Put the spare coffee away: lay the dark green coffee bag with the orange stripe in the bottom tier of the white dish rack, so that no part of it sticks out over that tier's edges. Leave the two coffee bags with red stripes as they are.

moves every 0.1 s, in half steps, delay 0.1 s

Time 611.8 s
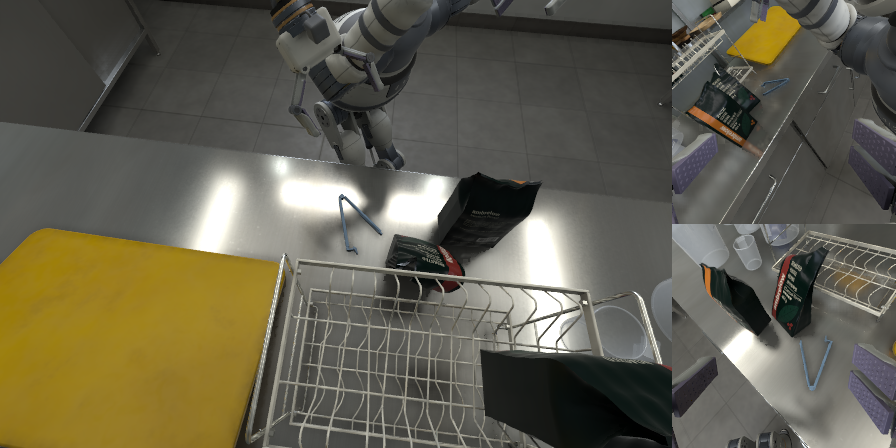C564 R502600351551572452418522447120e536569399 L591599419435550443461542582120e640604509

hold
R496510490499500502500
R489528469500498504500
R482550449499496508500
R476566433497496512500
R476574427496496516500e495518435
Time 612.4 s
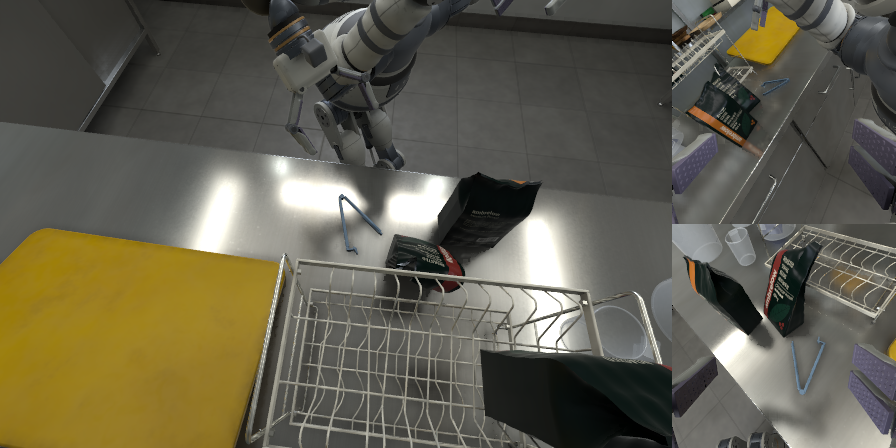C564 R500606344549573453419519445120e535570394 L591599419435550443461542582120e640604509

R480580424495494517500e498526432
R494582426492486518500e504530439
R511582427490478520500e509534447
R530564439488468519500e512530462
R545542456487456514500e507520477
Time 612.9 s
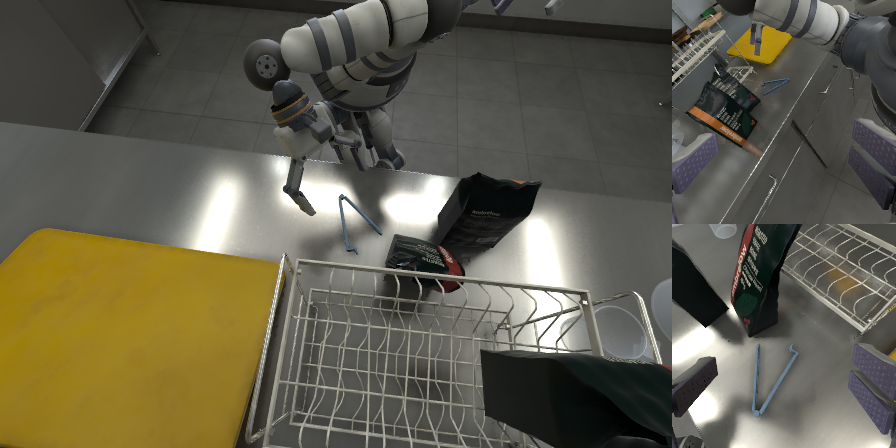C564 R498626326544577455425505434120e534575379 L591599419435550443461542582120e640604509

R561514478488448508500e506508496
R575490497490444502500e507500509
R590472512493446497500e512494522
R600462520496450494500e517494533
R605460524499456491500e520496535
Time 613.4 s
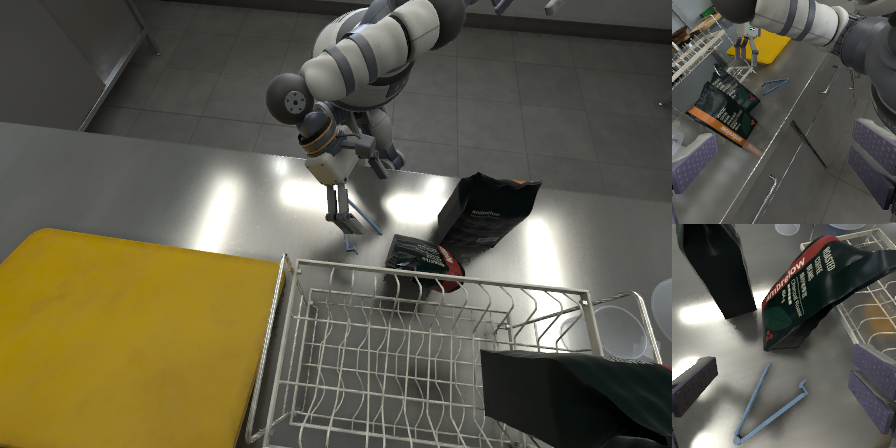C564 R515626323557577471459496409120e537578378 L591599419435550443461542582120e640604509

R608462526502460490500e521500533
R597466521502468490500e518500529
R584474518504474491500e517504522
R556482512503482493500
R526492506
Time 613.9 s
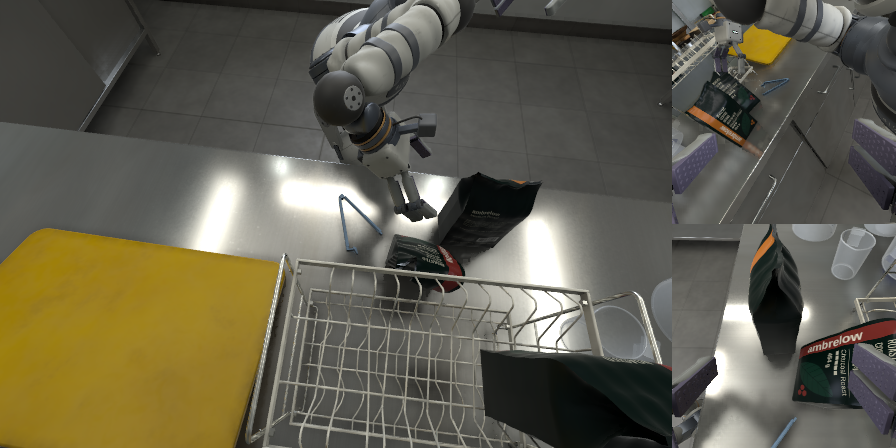C564 R538619328567573490486500401120e542578385 L591599419435550443461542582120e640604509

R507498503499498497500
hold
hold
R520516498
R543532496501498498500e510504513
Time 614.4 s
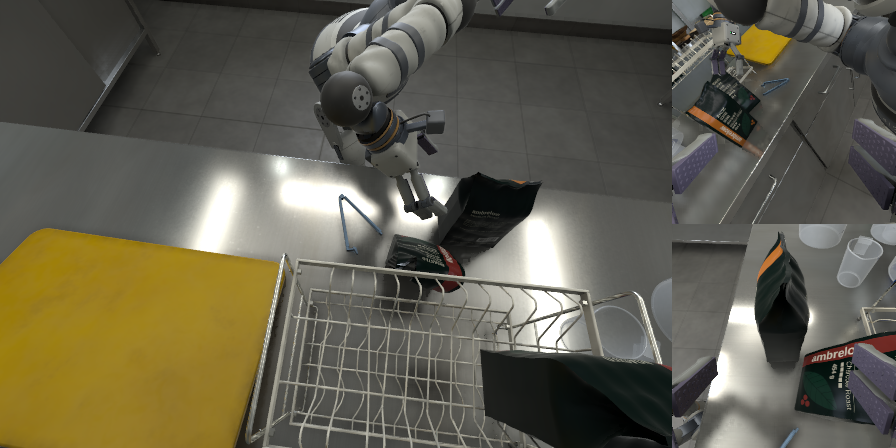C564 R540618328569572491488499401120e542578386 L591599419435550443461542582120e640604509

R563550494500498496500e519510517
R570554494500498496500e527520513
R570556494499498497500e532528511
R563550494499498497500e516512513
R552540496e503498514
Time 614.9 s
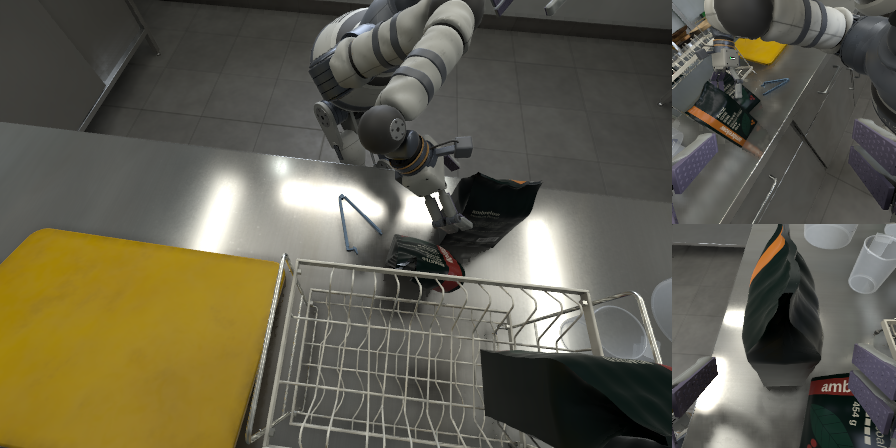C564 R556631327570571493490500400120e548582389 L591599419435550443461542582120e640604509

R540530497499502497500e497492512
R529522497e499494508
R520514498e498496504
hold
hold
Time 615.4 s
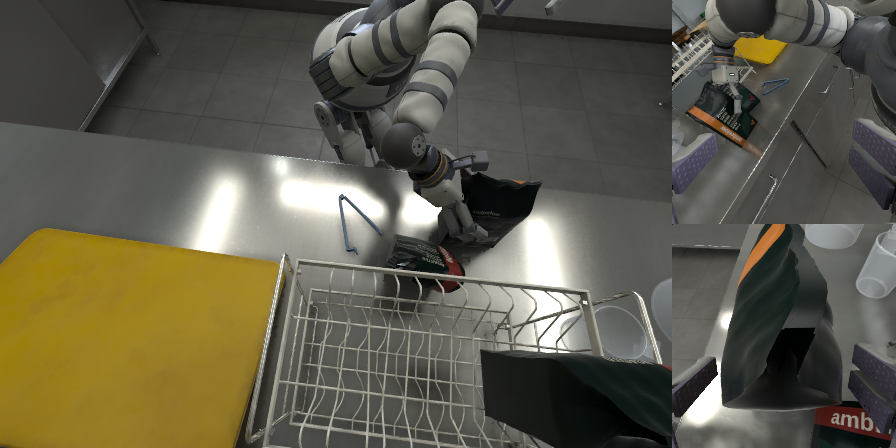C564 R564637326571570493490500401120e548581391 L591599419435550443461542582120e640604509

R500500500
R500500500500500500460
R500500500500500500460
R500500500500500500460
hold
R500500500500500500460
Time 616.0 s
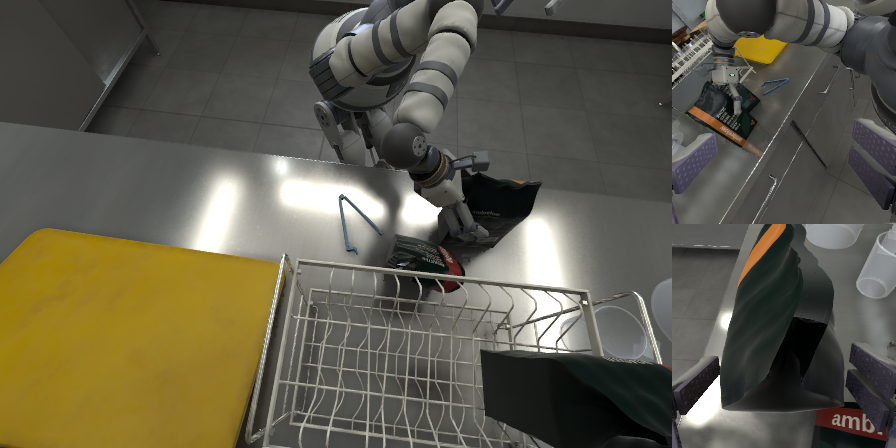C564 R564637326571570492490500401109e548581391 L591599419435550443461542582120e640604509

R500500500500500500460
R500502500500500500490
R500502500500500500490
R502502501500500500490
R502502501500500500490
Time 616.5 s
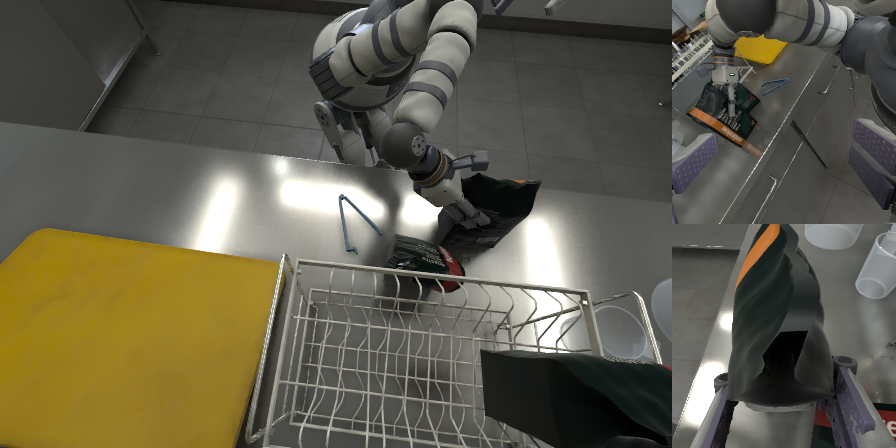C564 R564637326572569492490499401057e548581391 L591599419435550443461542582120e640604509

R503502499500500500490
R501502498500500500490
R502502501502500501490
hold
R502502501
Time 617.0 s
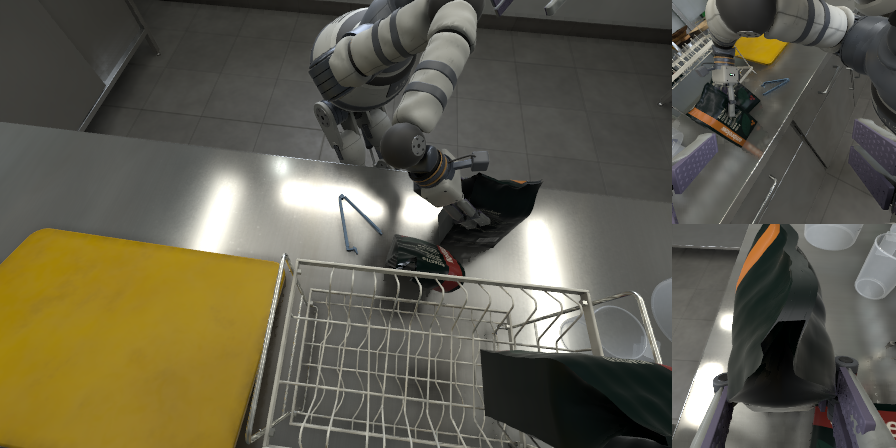C564 R564637326572569492489499401056e548581391 L591599419435550443461542582120e640604509

R501502498500498500500
hold
hold
R501502503
hold
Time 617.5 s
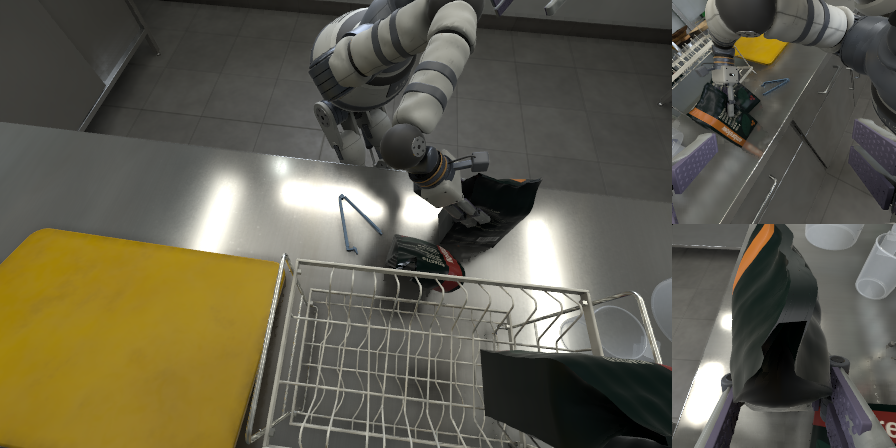C564 R564637326572569492490499401041e548581391 L591599419435550443461542582120e640604509

hold
hold
hold
hold
R500476494507498503500
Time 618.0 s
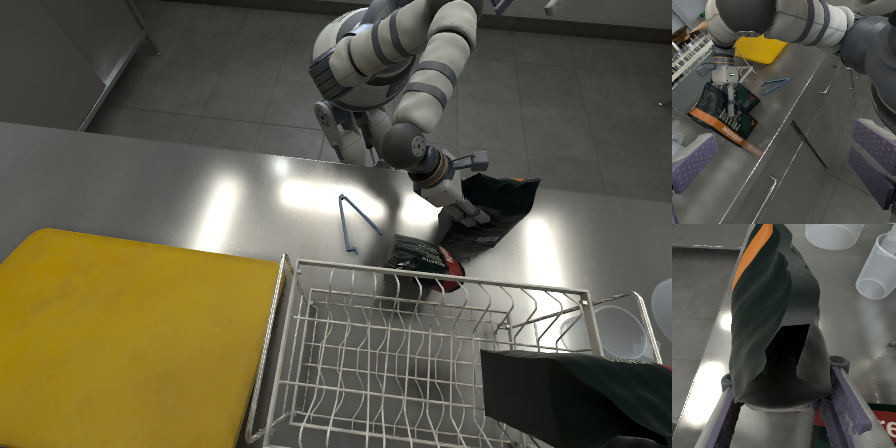C564 R564637326572569492490499401041e548581391 L591599419435550443461542582120e640604509

R495448487514496508500
R475412487522494520500e468480473
R450390496525494532500
R423400509526496548500
R402426515521498554500
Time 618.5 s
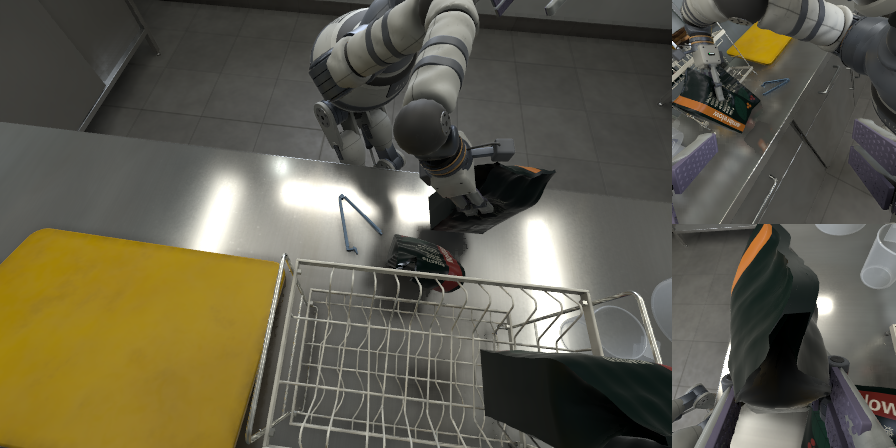C564 R558620324558581507493514401040e542578387 L591599419435550443461542582120e640604509

R386458517516500561500
R379480514510500563500e498508480
R374500506507498566500e509518480
R371512498505494565500
R366518494505492565500
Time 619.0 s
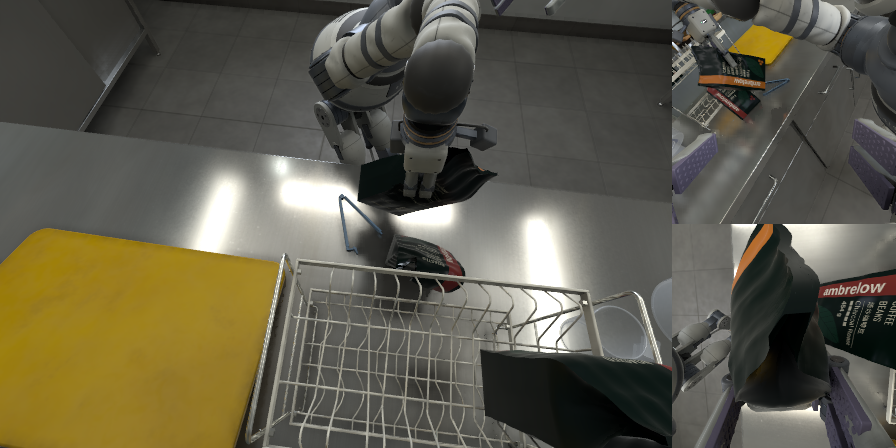C564 R529613327510598516484517403040e538577381 L591599419435550443461542582120e640604509

R361516489505488565500
R360514482505484565500
R361512474503482564500
R363508464502480564500
R366506457498478562500
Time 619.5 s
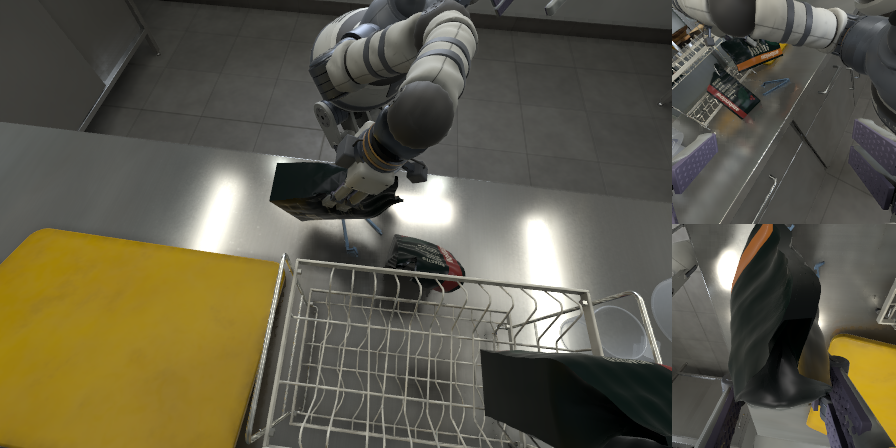C564 R495617323458589518486513402040e540582375 L591599419435550443461542582120e640604509

R370506448495474559500e521548472
R372506442493470558500
R380506441490466559500
R386506441489462558500
R396506448488458556500
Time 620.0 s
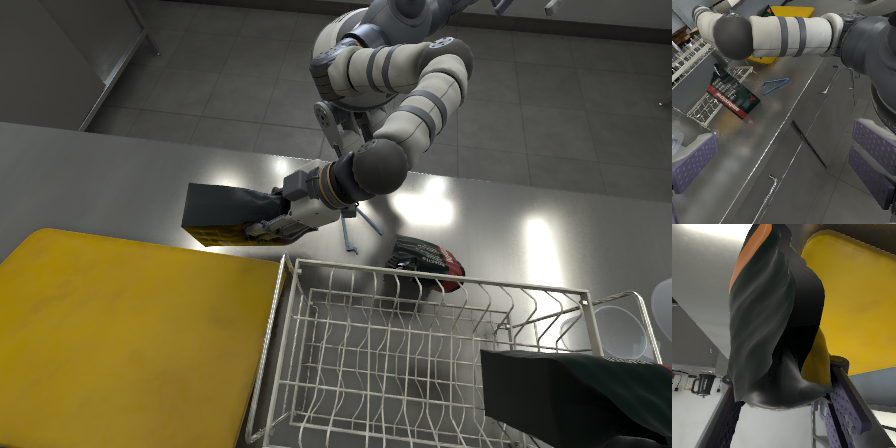C564 R464619310420560500503505400040e543593368 L591599419435550443461542582120e640604509

R408504457486456553500
R416500467488452549500
R427498473491448546500
R432496480496444542500
R439496485498442536500
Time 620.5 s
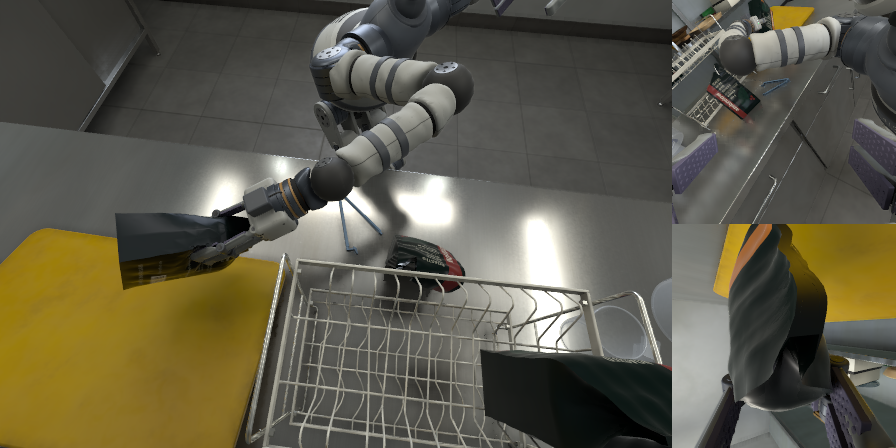C564 R442620300410523462540504408040e546601365 L591599419435550443461542582120e640604509

R447494493501442529500
R457496499504440526500
R473500508509438521500e399430482
R491502516513436516500e405446484
R513502525520438509500e427466489
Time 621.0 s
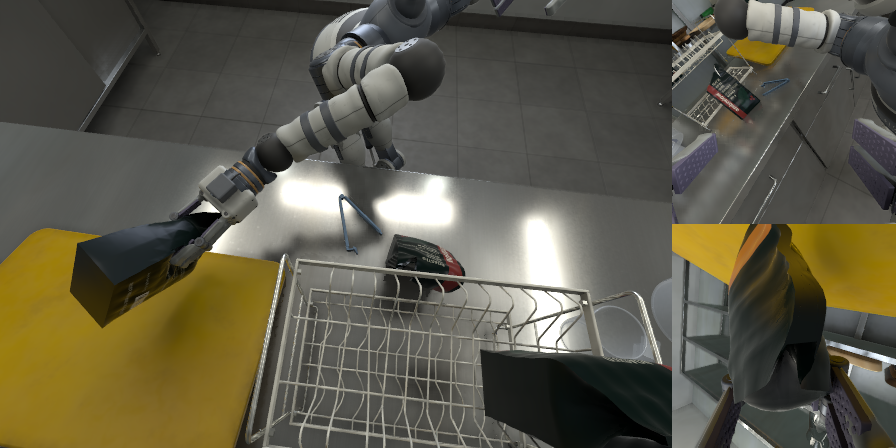C564 R431619299437509423577519439040e529587360 L591599419435550443461542582120e640604509

R532502533527440503500e451486488
R549502542534444497500e474500489
R565502551538448492500e492512488
R589498557540452487500e513508501
R610494559542454483500e528492521
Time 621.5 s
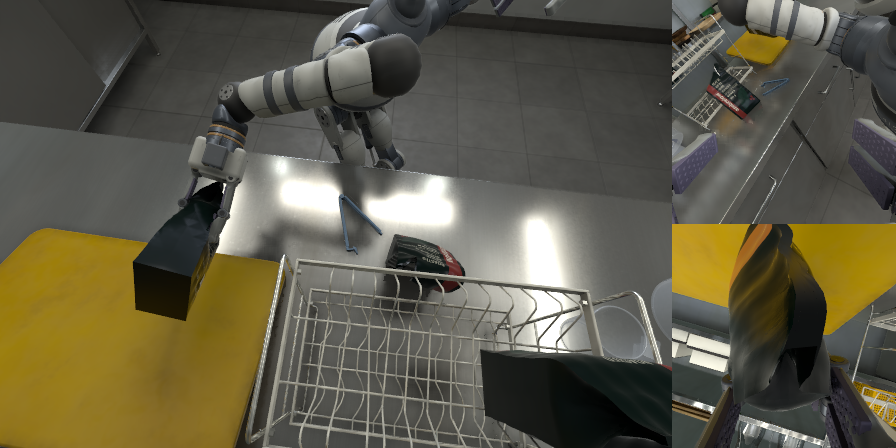C564 R441620308478533408595527487040e519584358 L591599419435550443461542582120e640604509

R626488555542458483500e546484541
R631486549542464483500
R637486540540468482500e566488560
R636486533537470483500e561492560
R615488525530474486500e548498546
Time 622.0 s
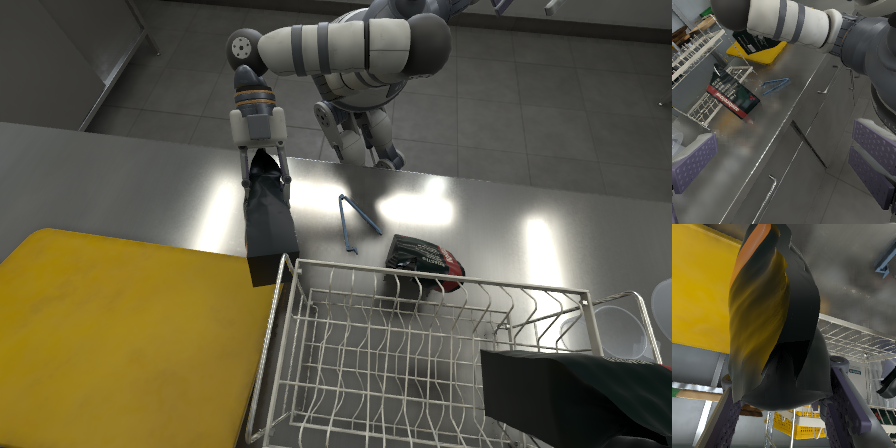C564 R471617320511564424597511523040e531582367 L591599419435550443461542582120e640604509

R587492515524480490500e533504529
R550494506512488492500
hold
hold
hold
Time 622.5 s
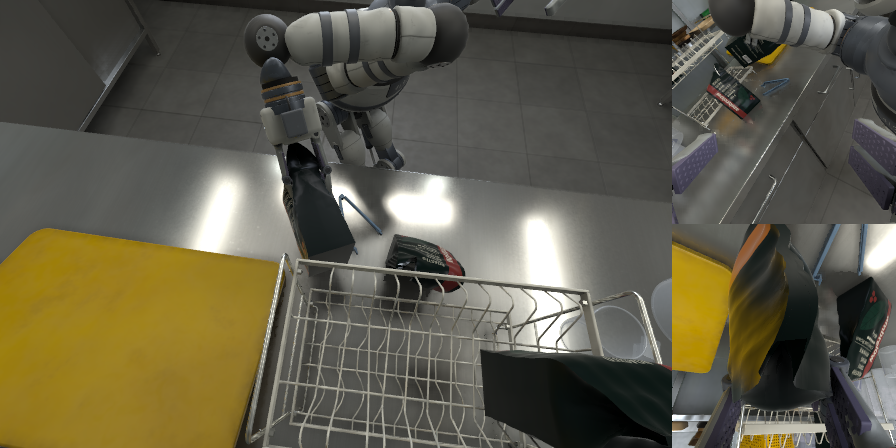C564 R486616322523573436594501534040e538582374 L591599419435550443461542582120e640604509

hold
hold
hold
hold
hold
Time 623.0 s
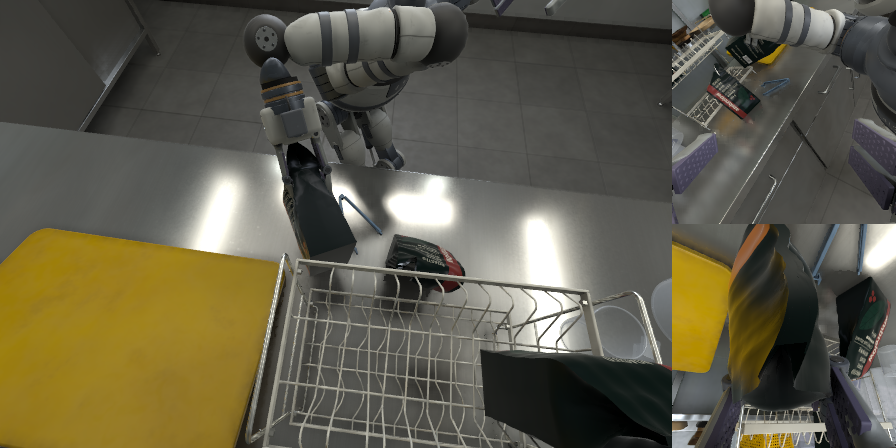C564 R486616322523573436594501534040e538582374 L591599419435550443461542582120e640604509

hold
hold
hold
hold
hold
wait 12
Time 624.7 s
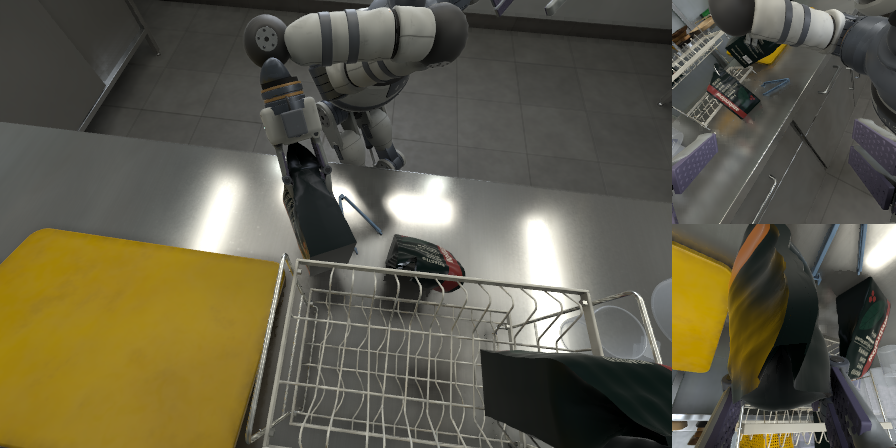C564 R486616322523573436594501534040e538582374 L591599419435550443461542582120e640604509

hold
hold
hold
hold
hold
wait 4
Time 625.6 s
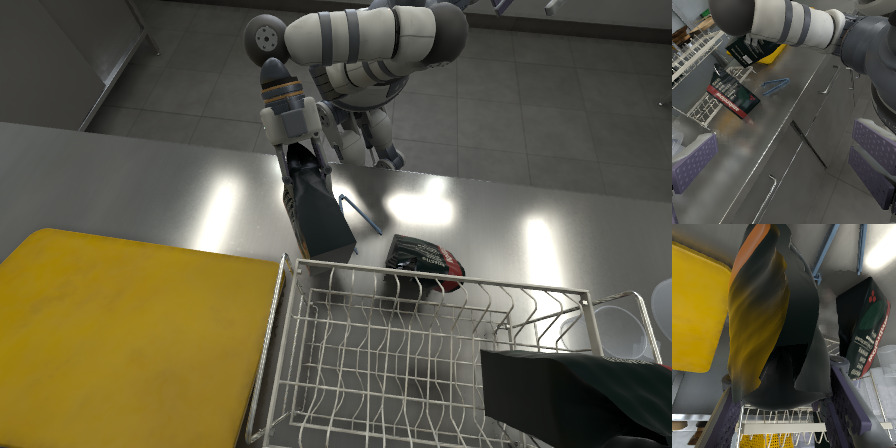C564 R486616322523573436594501534040e538582374 L591599419435550443461542582120e640604509

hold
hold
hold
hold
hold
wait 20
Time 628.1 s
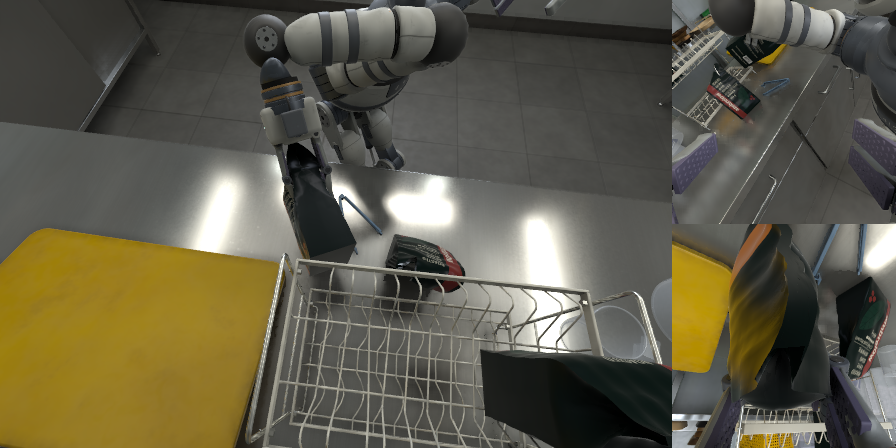C564 R486616322523573436594501534040e538582374 L591599419435550443461542582120e640604509

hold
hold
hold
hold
R510502482498498499500
R517506464498496499500
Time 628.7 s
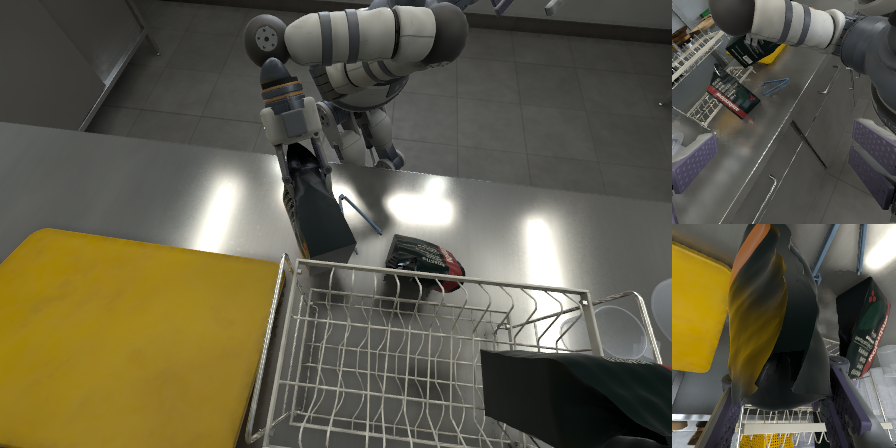C564 R486616322523573436594501534040e538582374 L591599419435550443461542582120e640604509

R525512445497494501500
R528512438497494501500
R530514434495492502500
R530512434495492502500
R531512437492492503500
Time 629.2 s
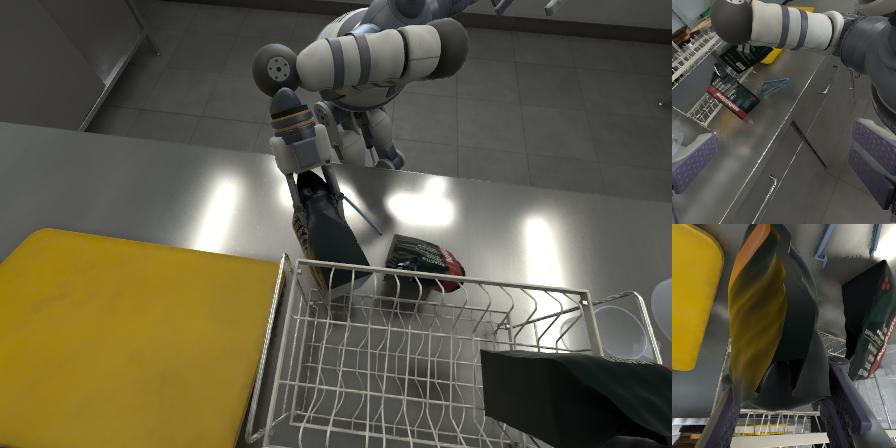C564 R492619309526573437592502539040e540586370 L591599419435550443461542582120e640604509

R531510437491492505500
R530510439489490506500
R529508441489490506500
R530508445485488509500
R530506450483488510500
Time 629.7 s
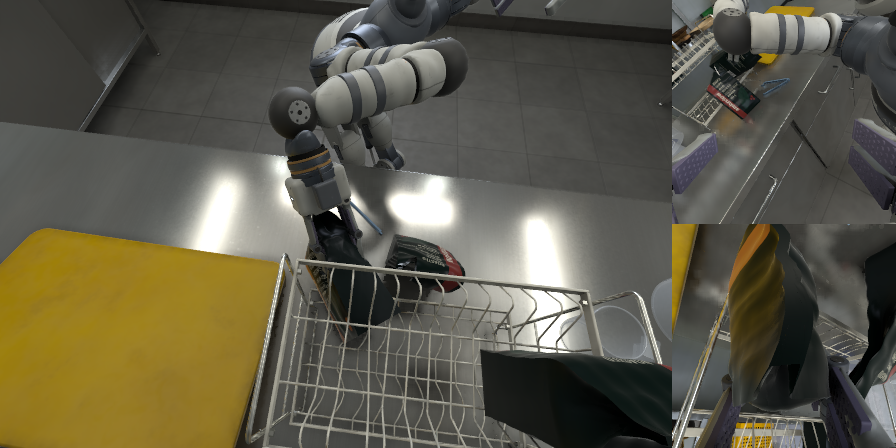C564 R499623293528571435588508546040e540592366 L591599419435550443461542582120e640604509

R528504453478486510500e511528489
R527504457478484512500
R524506463475482513500
R524504469474482515500
R522504474474482515500
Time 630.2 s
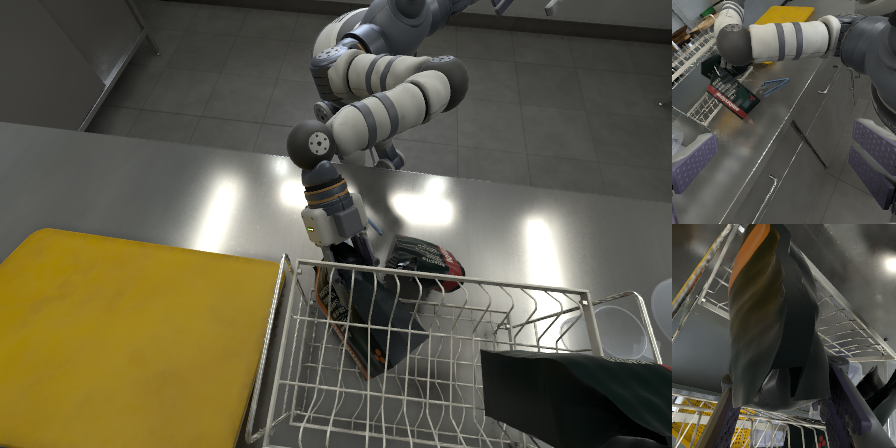C564 R506625282529563428580524554040e543598363 L591599419435550443461542582120e640604509

R518504477473482517500
R516506483473482517500
R513504486474482515500
R511502489474482515500
R509502489474482515500
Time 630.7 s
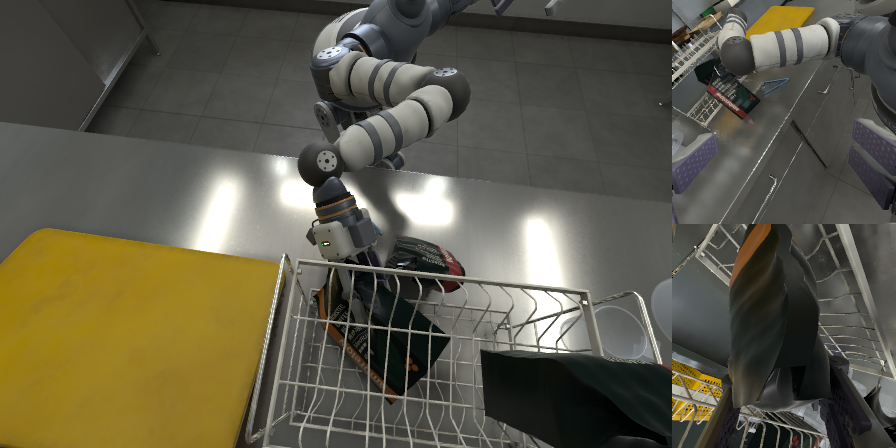C564 R510627276533552421566547558040e545603363 L591599419435550443461542582120e640604509

R509504493471482516500
R509504495472484514500
R510504498472484514500
R510506498471484512500
R514506497471484507500
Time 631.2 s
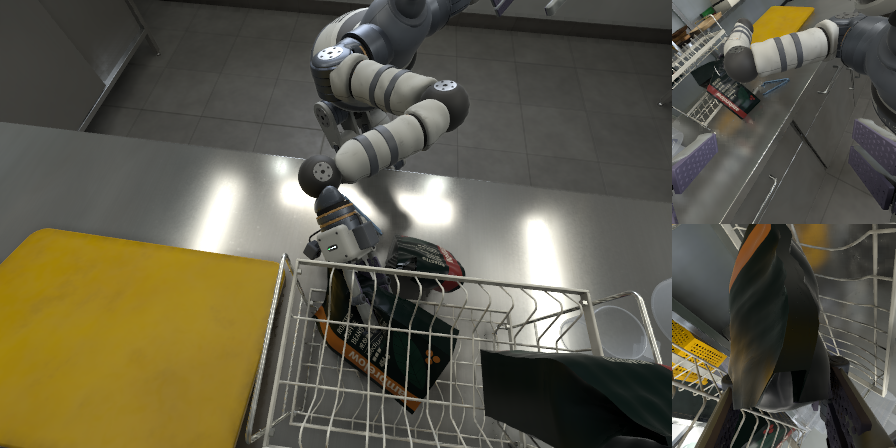C564 R513628274539539416550567554041e546608361 L591599419435550443461542582120e640604509

R516508498468484504500e502532490
R522508499467484501500e502536490
R522510499468484499500
R525510493468484498500
R524512489470484498500
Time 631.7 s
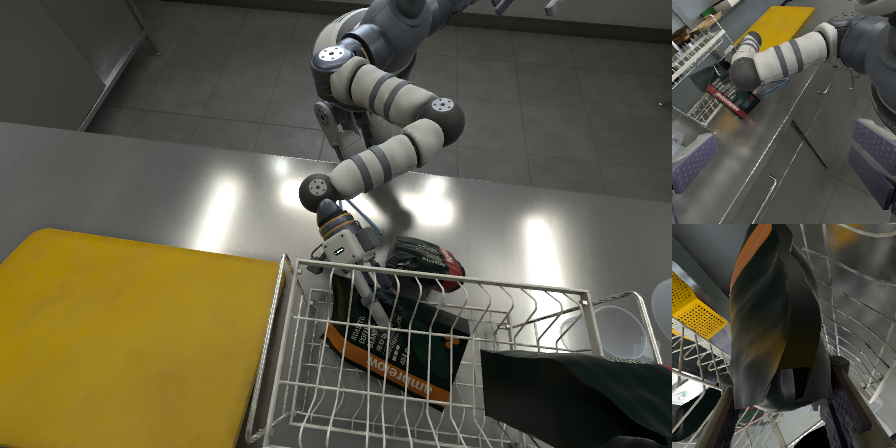C564 R517631273549519415540582541041e546616359 L591599419435550443461542582120e640604509

R525512482471484501500
R525512478472484504500
R522510474478486506500
R518508473481488509500
R515506469485490515500
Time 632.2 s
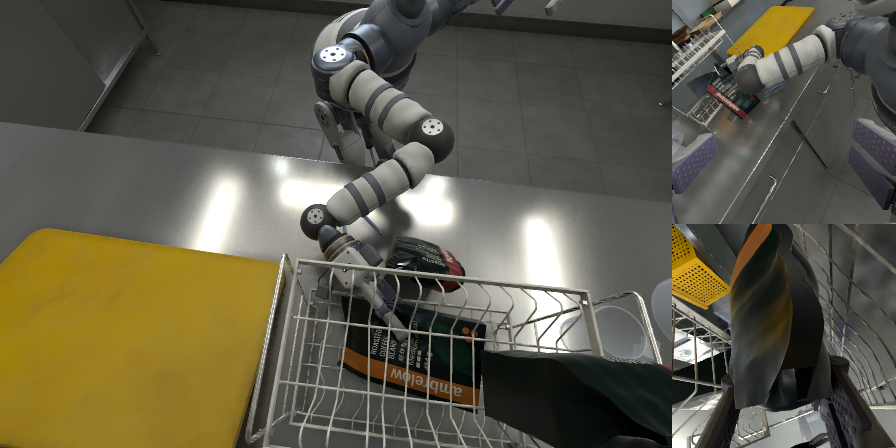C564 R523634269560501420534590527041e543623354 L591599419435550443461542582120e640604509

R513506469489494521500
R509502469493496527500
R507500473496500531500
R503498477497502529500
R503496482498502525500
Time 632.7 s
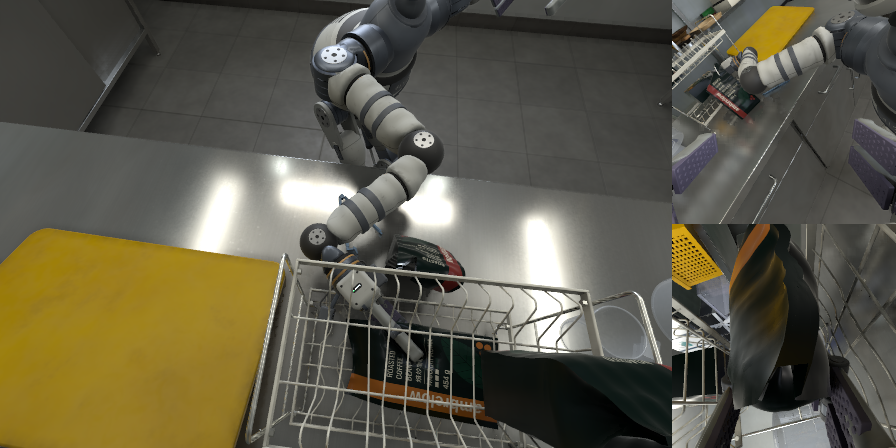C564 R526636261564507424514597521040e539627351 L591599419435550443461542582120e640604509

R502496490498502514500
hold
hold
hold
hold
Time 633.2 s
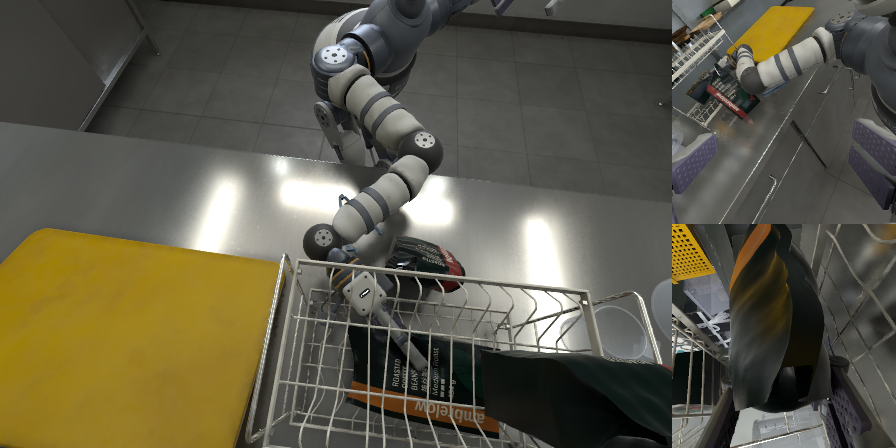C564 R527636258562514423503598520040e539628351 L591599419435550443461542582120e640604509

hold
R499496502
hold
hold
hold
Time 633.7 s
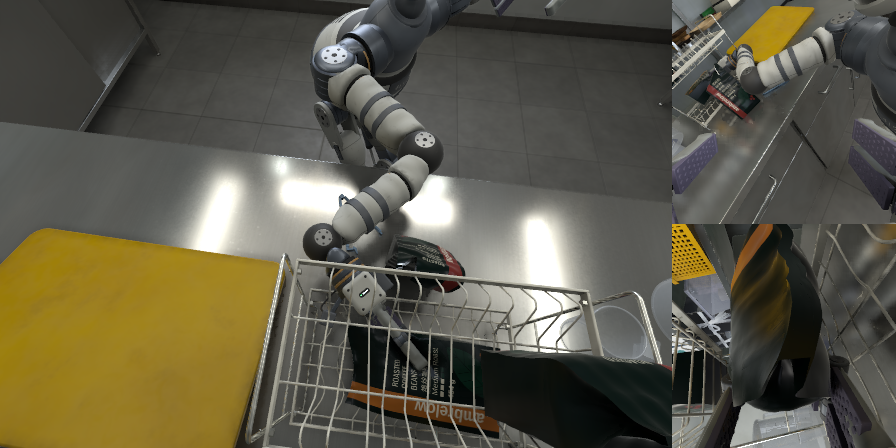C564 R526636259562514423503598520041e539628351 L591599419435550443461542582120e640604509

hold
hold
hold
hold
hold
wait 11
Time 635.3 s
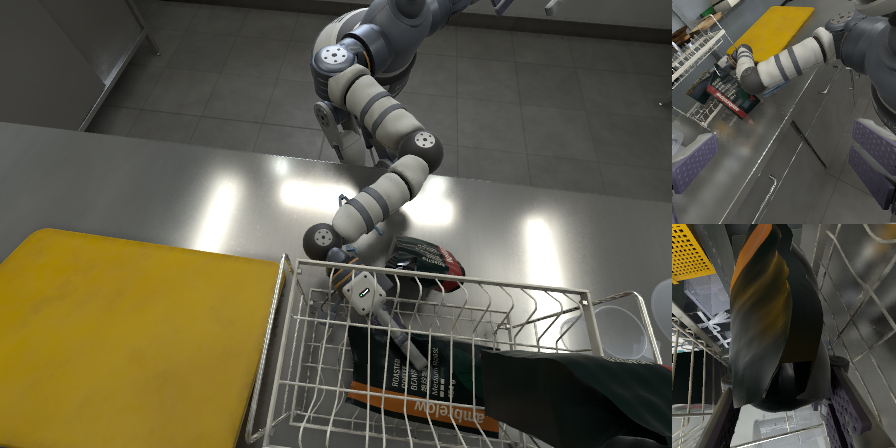C564 R526636259562514423503598520040e539628351 L591599419435550443461542582120e640604509

hold
hold
hold
hold
hold
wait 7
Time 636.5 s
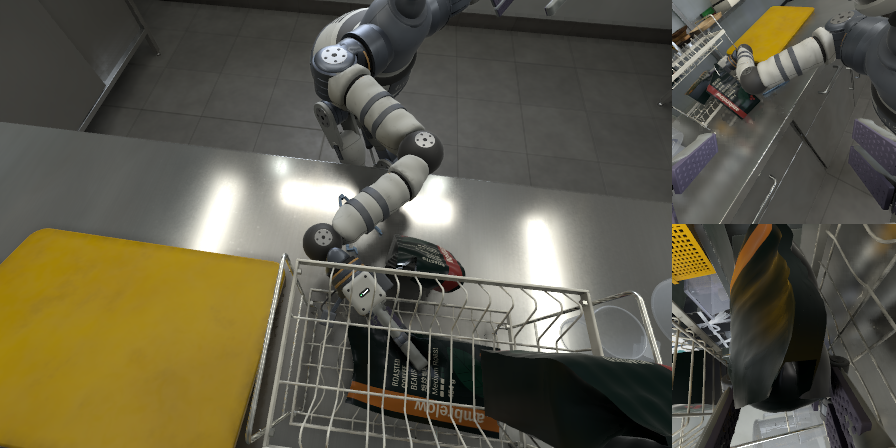C564 R526636259562514423503598520040e539628351 L591599419435550443461542582120e640604509

hold
hold
hold
hold
hold
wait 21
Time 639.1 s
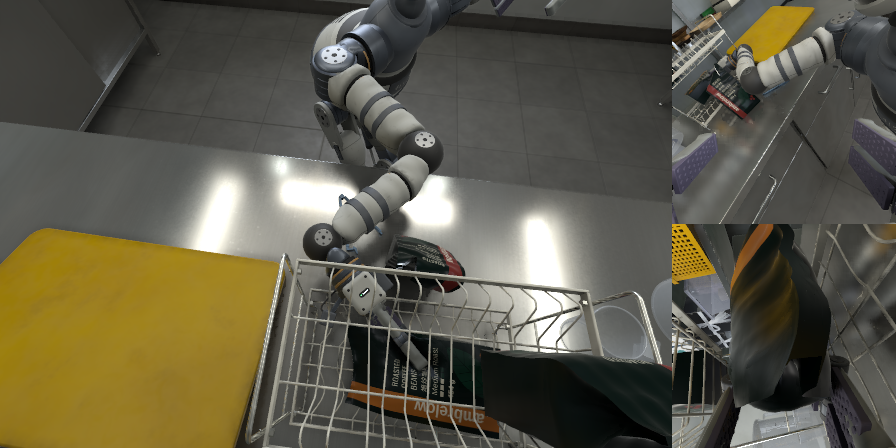C564 R526636259562514423503598520041e539628351 L591599419435550443461542582120e640604509

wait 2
R502502505498494499500
R504508510499490497500
R503514508
R501514503501496498540
R500508500500500500540
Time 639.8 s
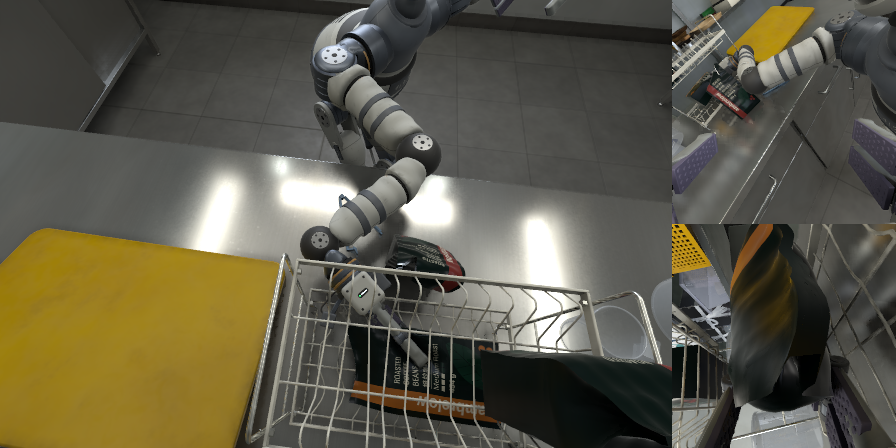C564 R527638260565514426503598521041e538629350 L591599419435550443461542582120e640604509

R499502502500500500540
R501498503498500499540
R500498500498500499540
R500498500498500499528
hold
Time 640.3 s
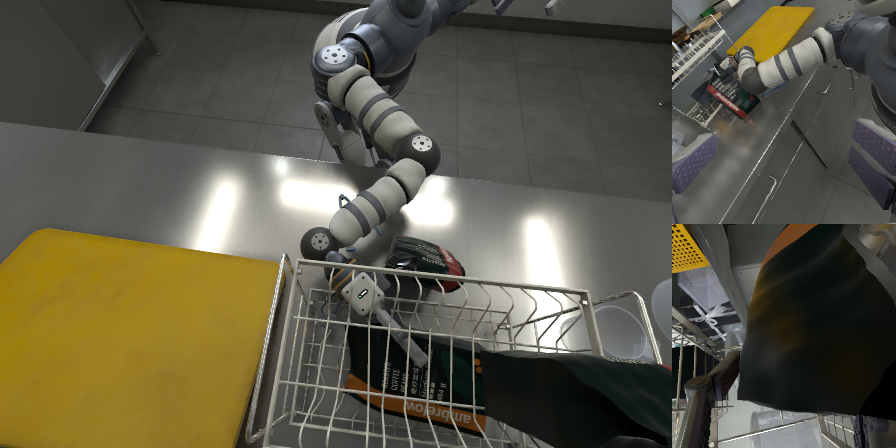C564 R527638260565514426503598521081e538629350 L591599419435550443461542582120e640604509

hold
hold
hold
hold
hold
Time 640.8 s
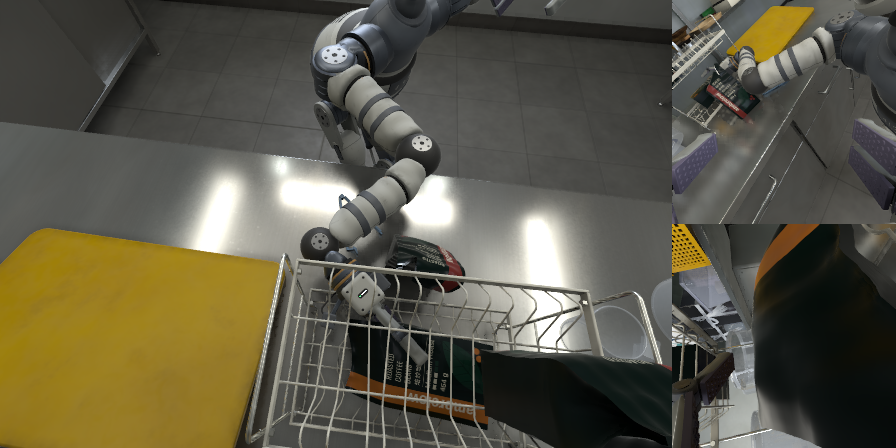C564 R527638260566513426503598520096e538629350 L591599419435550443461542582120e640604509

hold
hold
hold
hold
hold
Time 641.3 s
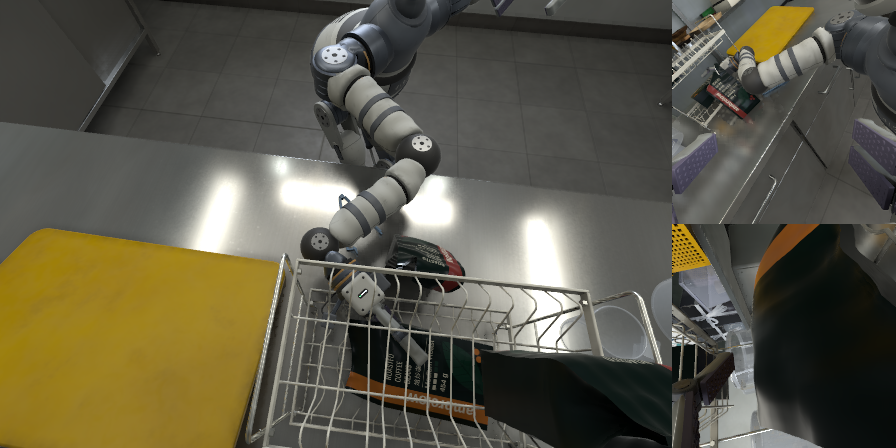C564 R527638260566513426503598520095e538629350 L591599419435550443461542582120e640604509

hold
hold
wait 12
R504504506504496495500
R507504514508492490500
R502504520510504487500
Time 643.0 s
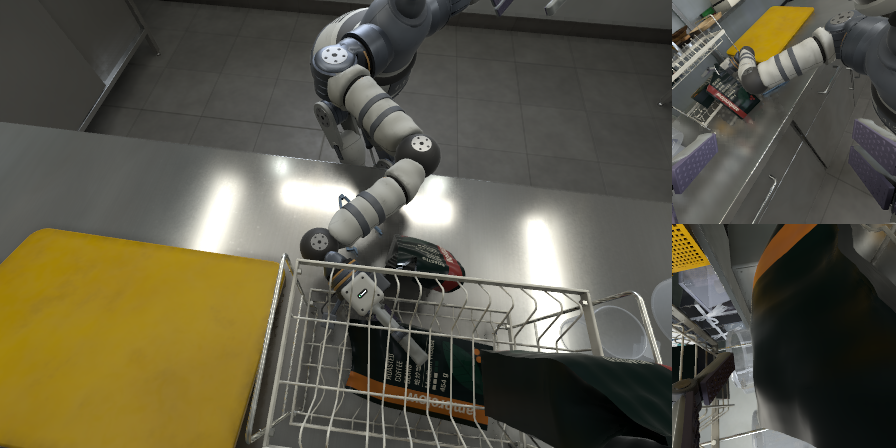C564 R527639260567513427504598521095e537629350 L591599419435550443461542582120e640604509

R489502521508518486500e533500525
R478498521503528488500
R470496520500526494500
R469490522497524497500
R471490523499522497500
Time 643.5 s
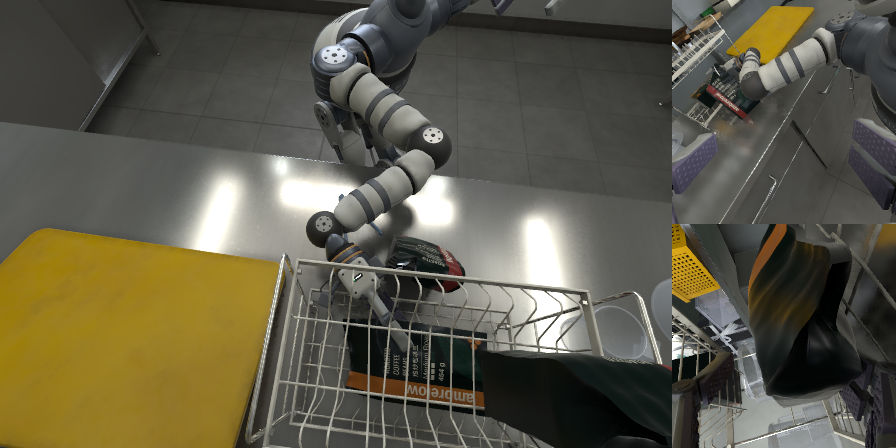C564 R523639266555510417517596523096e544629355 L591599419435550443461542582120e640604509

R471488523497520497500
R472488521496518498500
R473488519498516499500
R478488517498512499500
R486492512498508499500
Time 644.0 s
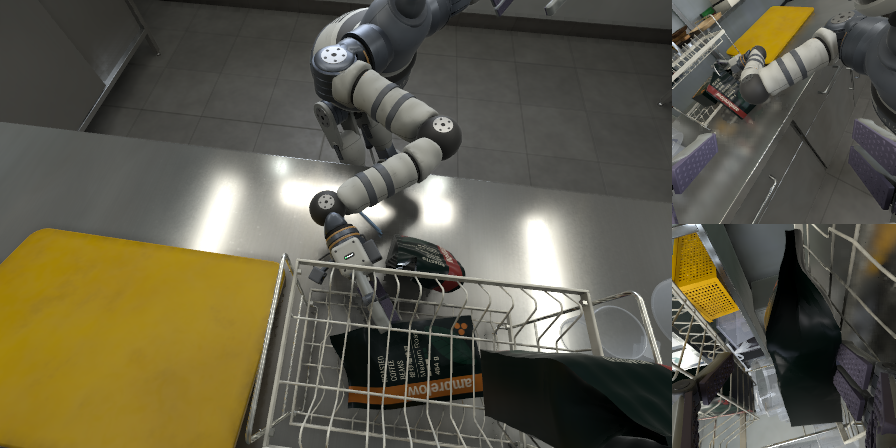C564 R517636271542507409521596518096e549627360 L591599419435550443461542582120e640604509

hold
hold
hold
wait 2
R499500497
hold
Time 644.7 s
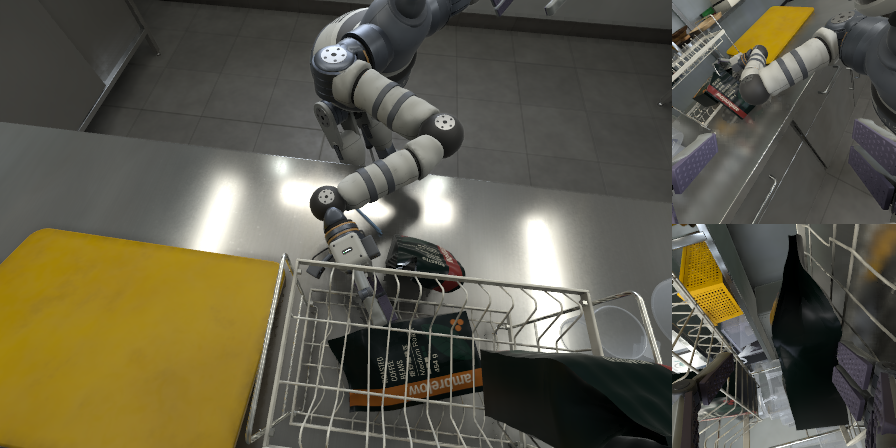C564 R515635272539507408522596516096e550626361 L591599419435550443461542582120e640604509

hold
hold
hold
hold
hold
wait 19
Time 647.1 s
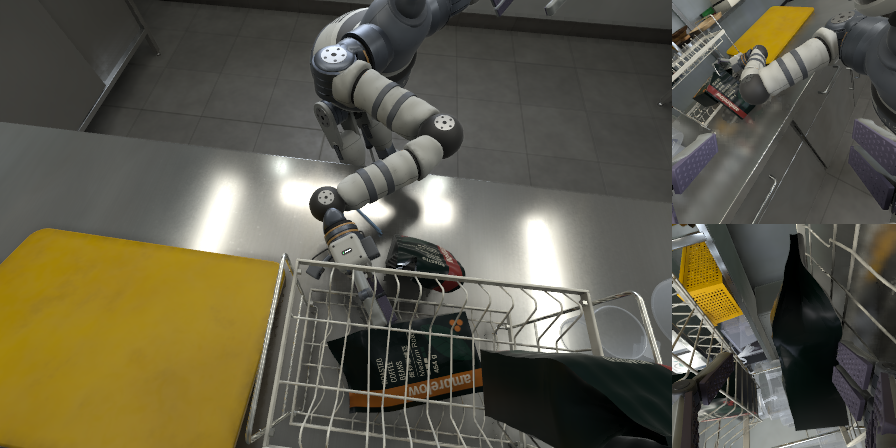C564 R515635272539507408522596516096e550626360 L591599419435550443461542582120e640604509

hold
hold
hold
hold
hold
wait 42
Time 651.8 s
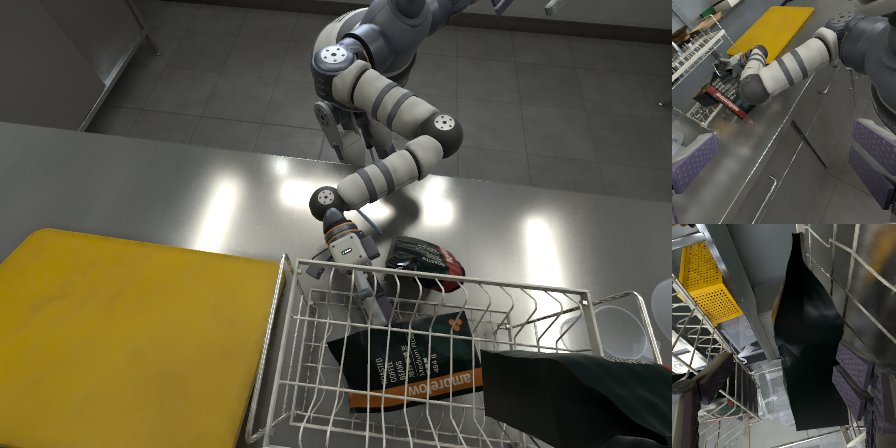C564 R515635272539507408522596516096e550626360 L591599419435550443461542582120e640604509

hold
hold
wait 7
Re498478499
Re492442499
Re482418497
